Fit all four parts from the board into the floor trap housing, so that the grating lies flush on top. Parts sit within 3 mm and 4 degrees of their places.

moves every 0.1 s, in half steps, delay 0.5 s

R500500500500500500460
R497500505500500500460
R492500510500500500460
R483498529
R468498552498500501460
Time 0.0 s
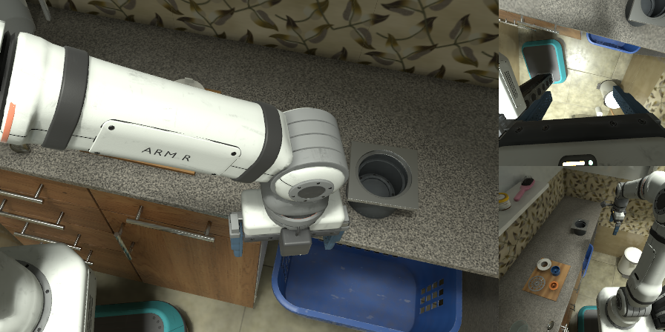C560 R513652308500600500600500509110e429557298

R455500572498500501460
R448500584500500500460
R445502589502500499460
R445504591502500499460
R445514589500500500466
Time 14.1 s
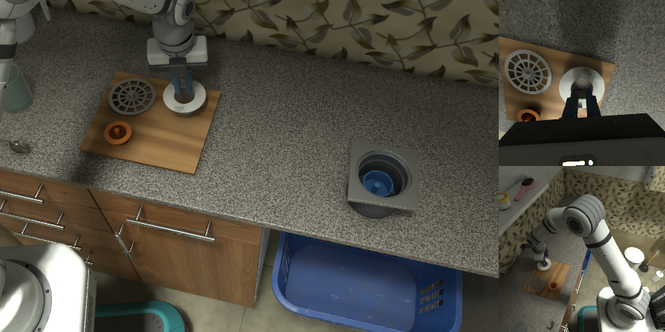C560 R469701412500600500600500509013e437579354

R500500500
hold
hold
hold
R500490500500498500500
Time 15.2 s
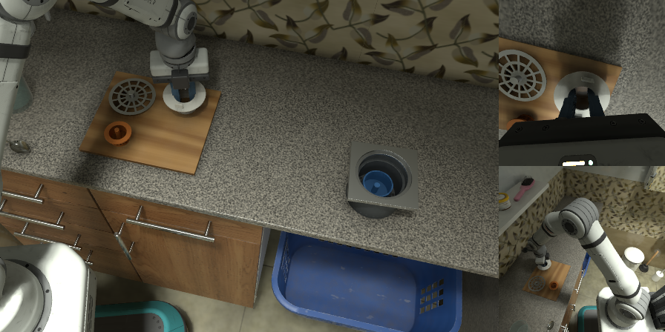C560 R469706412500600500600500509020e438581356

R592460449
R598480448
R600492447
R600500447
R600500447
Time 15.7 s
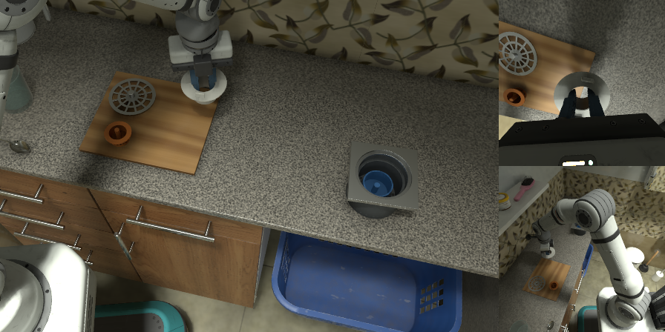C560 R485687403500600500599500516020e441574344

R600500447
R600500447
R600500447
R600500447
R600500447
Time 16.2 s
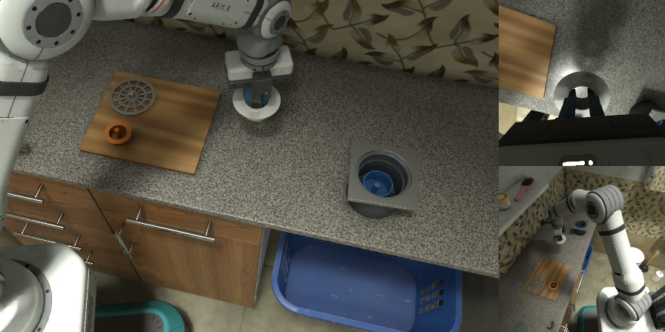C560 R511685389499600500599501516020e453577338

R600500447
R599500445
R596502448
R587510452
R572518460
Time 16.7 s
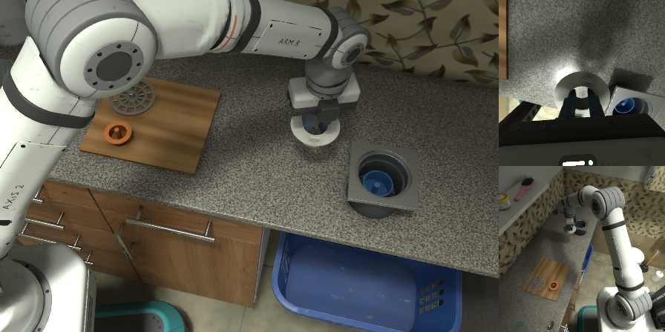C560 R538685375500600500599500516020e467585333

R549536475
R526548487
R509540496
R501522498
hold
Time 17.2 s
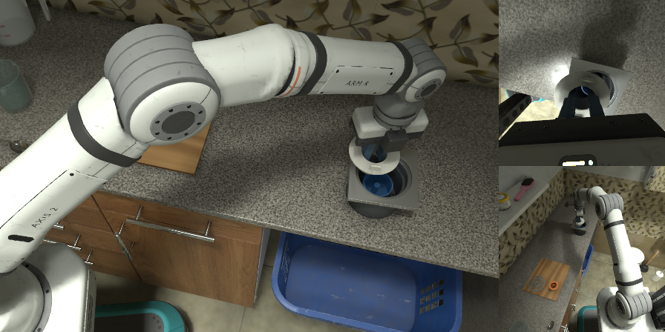C560 R562687362499600500599501516020e482598328

R500502500
hold
hold
hold
R501502502
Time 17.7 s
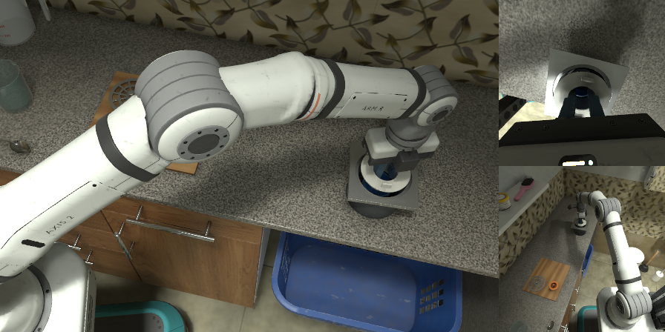C560 R566695360500600500599500516020e485604328

R501506502
R500510500
R500510500
R500510500
R500510500
R500510500
R500510500
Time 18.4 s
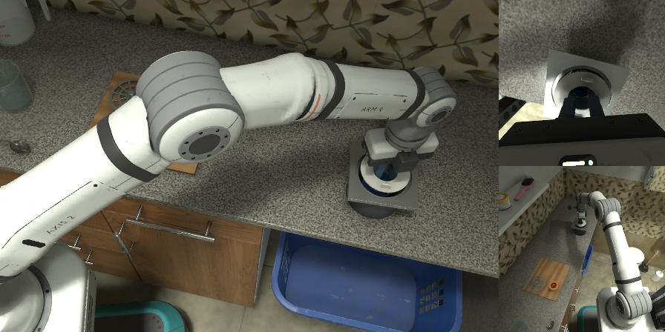C560 R566696360500600500599500516020e485604328

R500510500
R500510500
R500508500
R498510501
R498510501
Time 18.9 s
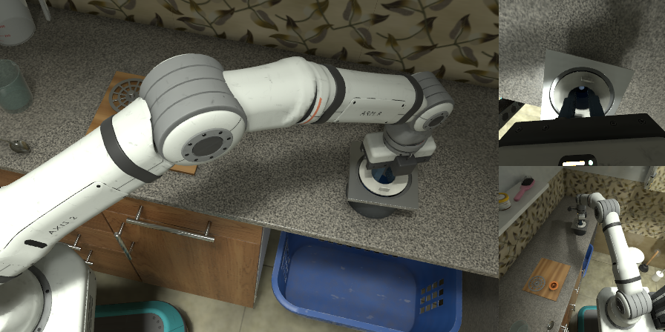C560 R566699360500600500599500516020e486606328

R500510500
R499510498
R499510498
hold
hold
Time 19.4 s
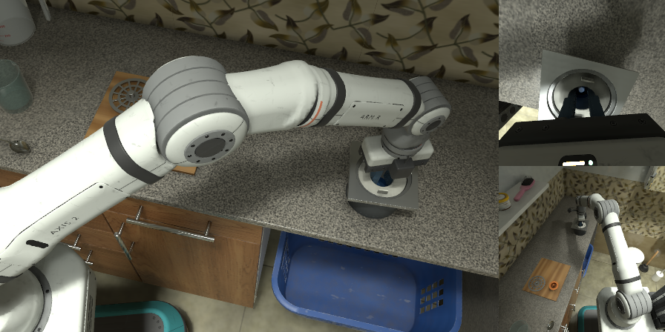C560 R566702360500600500599500516020e487607329

R500502500500500500490
R500502500500500500490
R500502500500500500490
hold
hold
hold
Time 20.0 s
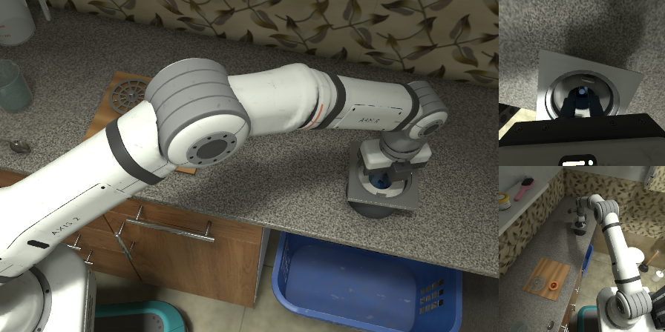C560 R566703360500600500599500516020e487607329

R500488500
R500476500
R500454500500500500503
R498442501500500500514
R485448504
R465468509
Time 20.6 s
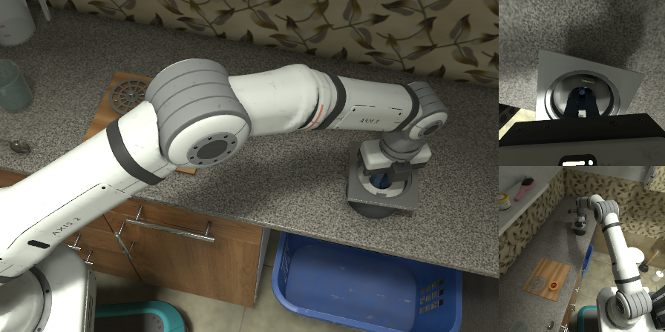C560 R566704360500600500599500516010e487607329

R436486517
R410496521
R395498523
R391498524
R391498524
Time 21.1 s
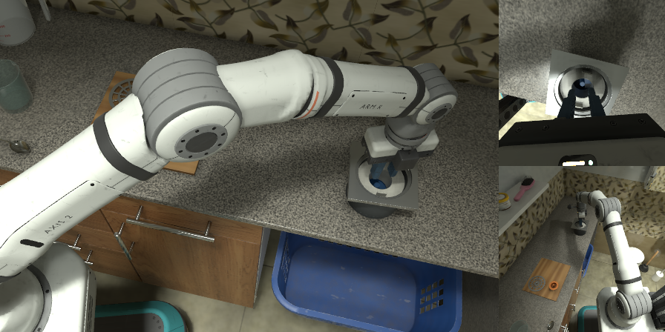C560 R563692361500600500599500516024e482599328

R389498525
R389498525
R389498525
R391498524
R391500526
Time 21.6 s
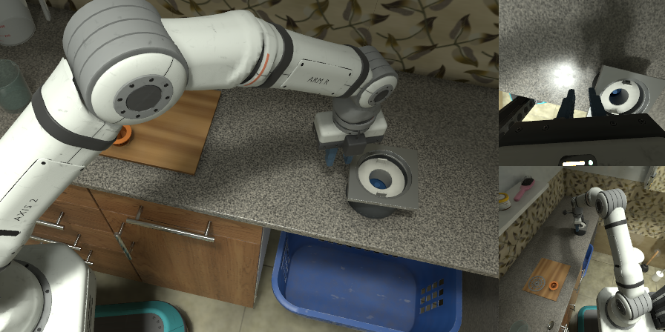C560 R538691367500600500599500516024e467583330

R391500526
R389498525
R389498525
R391500524
R391500526
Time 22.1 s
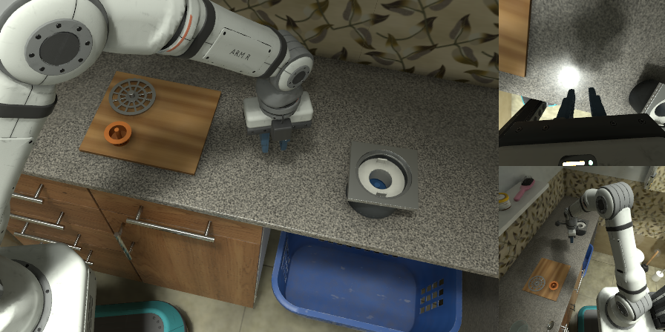C560 R509691373501600500599500516024e450572331

R391498526
R389498525
R389500525
R391502526
R395504525
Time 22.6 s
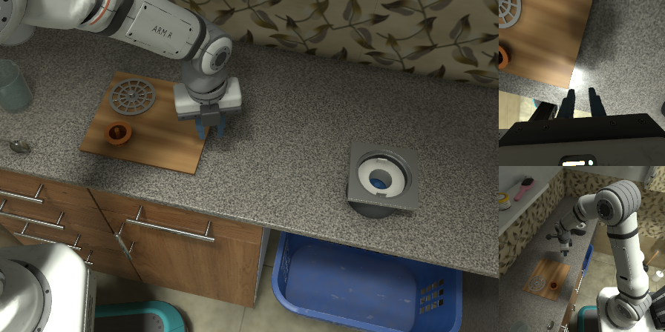C560 R479691380500600500599500516024e435565332

R409520522
R426536517
R454536512
R477524506
R492512502
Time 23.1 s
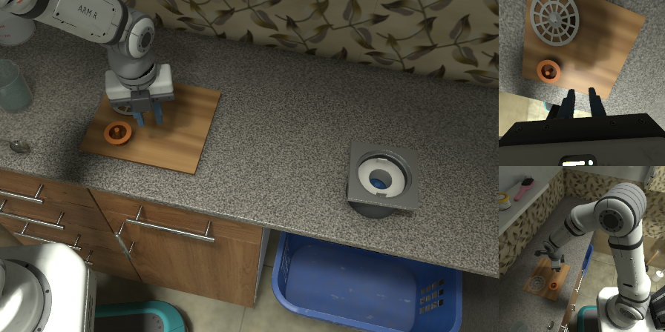C560 R450691387501600499599499516024e422562333

hold
hold
R500498500
hold
hold
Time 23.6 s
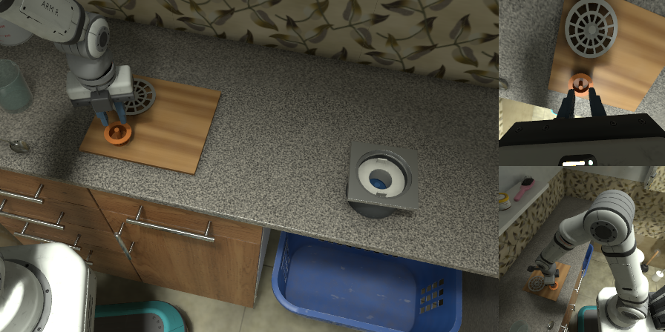C560 R436698390500600499599500516024e419565339

R499506498
R501512498
R501522498
R499530498
R498530499
